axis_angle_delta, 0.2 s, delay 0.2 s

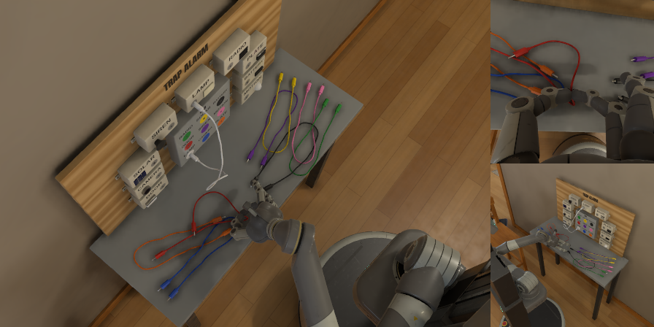R 533 242 30, 67 4 -74, 12 -99 6, 0, tips 0 -13 158, 30 94 176, 0 7 161, -30 95 176. Base. Camera 238 573 1490, 25 -29 -92, -70 -71 3

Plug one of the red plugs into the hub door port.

position: 0.0 -0.1 -0.4; rotation: 0.94 0.02 -0.34 1.2; thumb: 0.0 0.8 -0.5; index: 0.0 0.1 0.0; middle: 0.0 -1.4 -0.9; ring: 0.0 -0.1 0.0
base: 0.0 0.0 0.0
